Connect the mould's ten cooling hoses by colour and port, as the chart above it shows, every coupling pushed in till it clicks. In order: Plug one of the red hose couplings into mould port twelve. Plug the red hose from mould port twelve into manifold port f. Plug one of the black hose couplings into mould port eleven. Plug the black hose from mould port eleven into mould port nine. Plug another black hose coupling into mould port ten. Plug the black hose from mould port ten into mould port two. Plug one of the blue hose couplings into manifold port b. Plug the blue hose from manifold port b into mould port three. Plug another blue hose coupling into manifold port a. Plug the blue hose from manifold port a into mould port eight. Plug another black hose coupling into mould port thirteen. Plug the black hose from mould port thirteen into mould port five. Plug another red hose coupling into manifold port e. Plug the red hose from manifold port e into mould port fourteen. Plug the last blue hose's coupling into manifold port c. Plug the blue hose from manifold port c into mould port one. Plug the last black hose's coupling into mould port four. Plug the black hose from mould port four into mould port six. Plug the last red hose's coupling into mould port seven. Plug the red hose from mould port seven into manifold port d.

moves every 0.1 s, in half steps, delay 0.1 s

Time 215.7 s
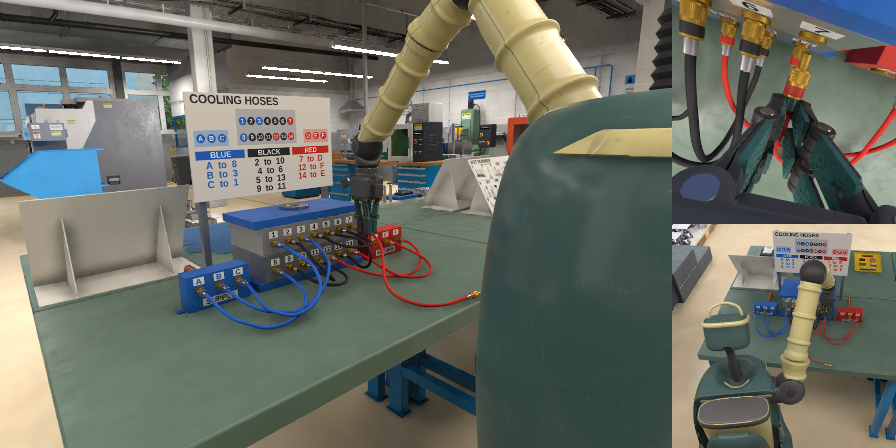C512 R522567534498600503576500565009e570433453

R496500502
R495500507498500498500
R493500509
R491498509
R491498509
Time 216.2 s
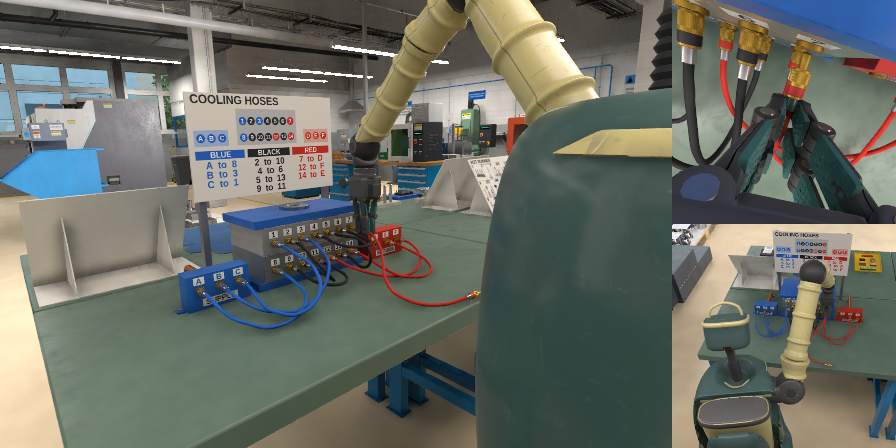C512 R521567536499600502576500565009e569434454

R491498509
R487498512
R486498516
R486500516
R482500520
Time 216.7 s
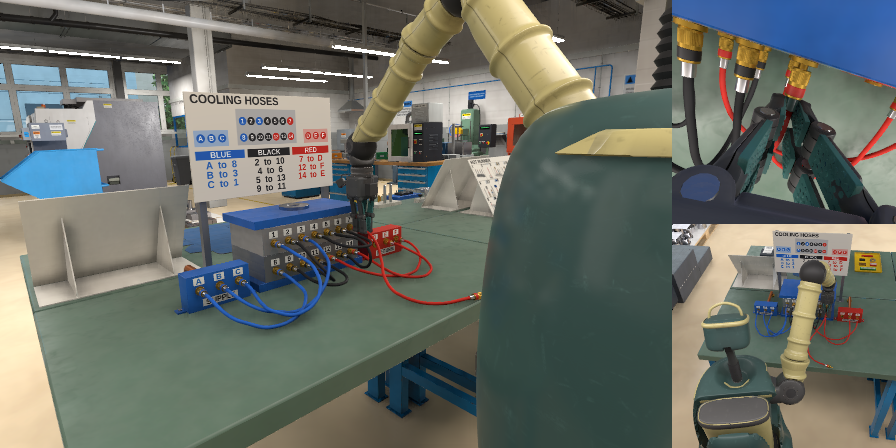C512 R519567538499600501576500565009e567436456

R486500516
hold
R493500505
R498500500
R498500498
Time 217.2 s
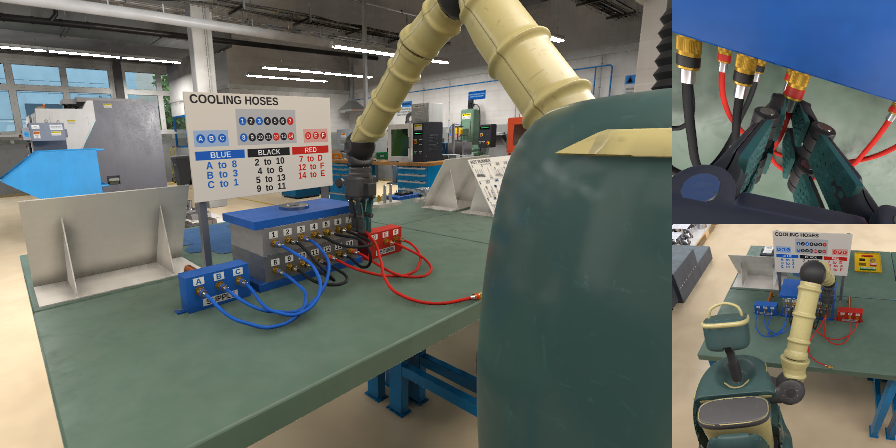C512 R518567539499600501576500565009e567436456

R500498498
hold
hold
R498498498500498502514
R498498498500498502512
hold
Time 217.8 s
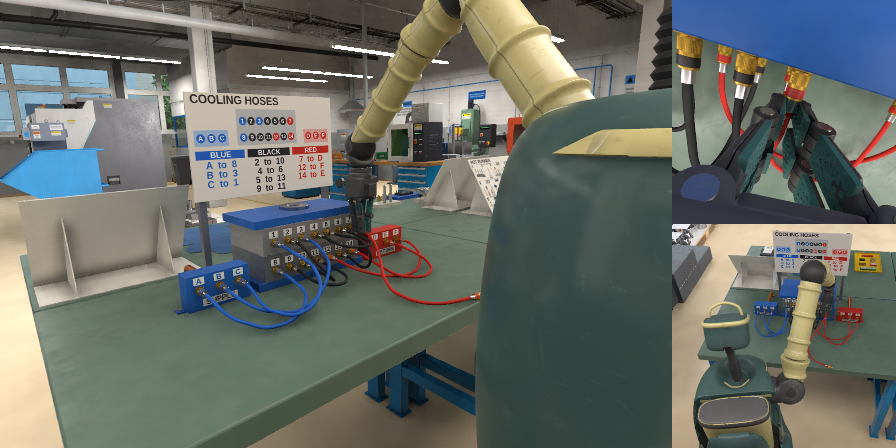C512 R518567538499600501576500565016e567436456

R500500500500500500500
R504488498
R507468493
R510454487
R512454480
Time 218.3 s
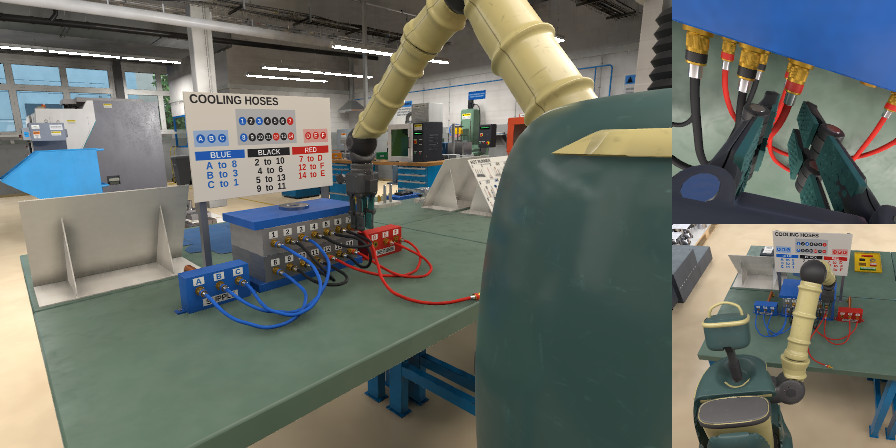C512 R519563538498600501576500565021e569434454

R510468485
R505486493
hold
hold
hold
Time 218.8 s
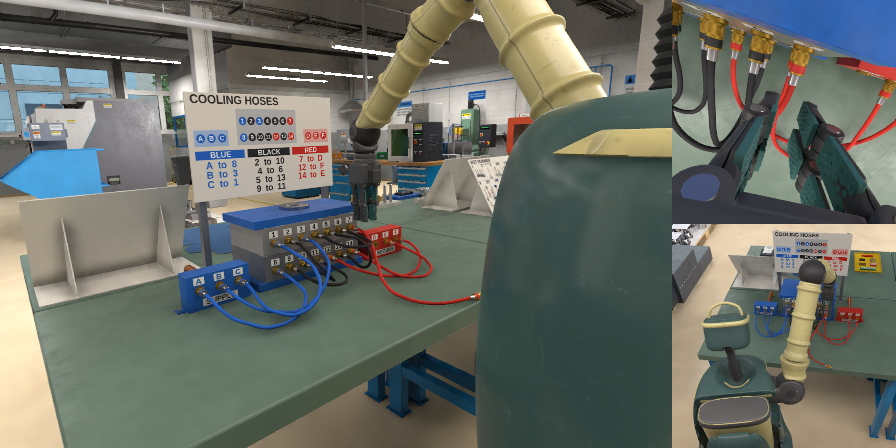C512 R521557535498600501576500565022e572431450

B499500500
B490500500
B476500500
R505494495 B466500501
B466500501
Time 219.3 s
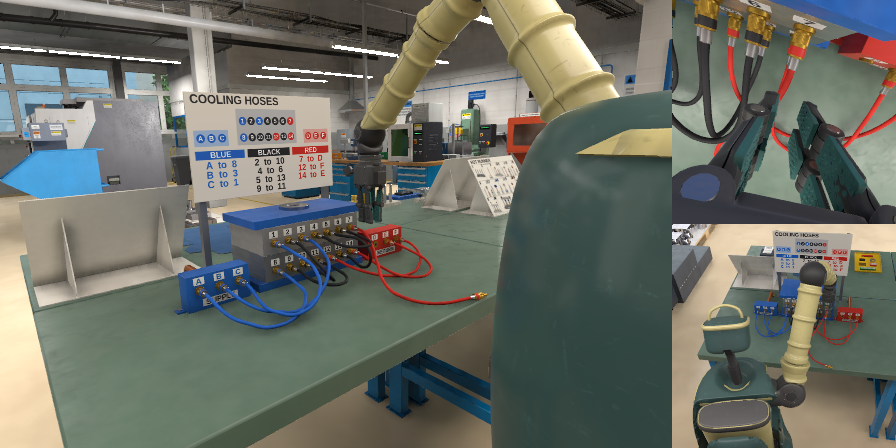C512 R527558532499600501576500565022e576431447

B475500501
hold
hold
hold
hold
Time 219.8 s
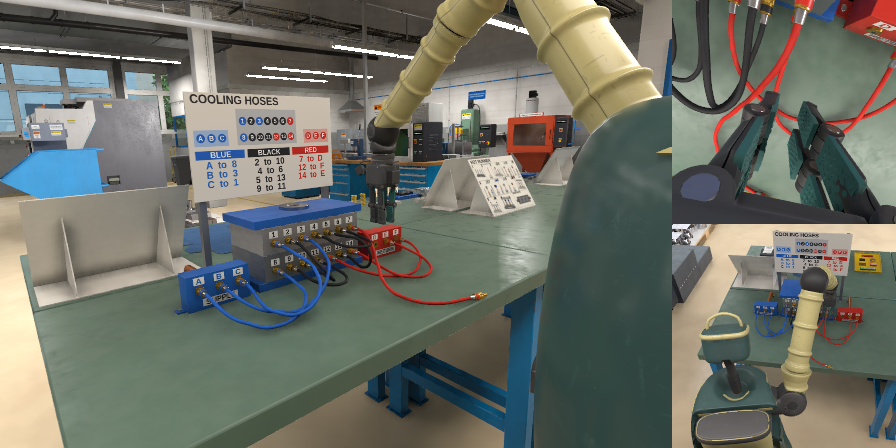C512 R533558527499600501576500565022e584431441

hold
hold
hold
hold
hold
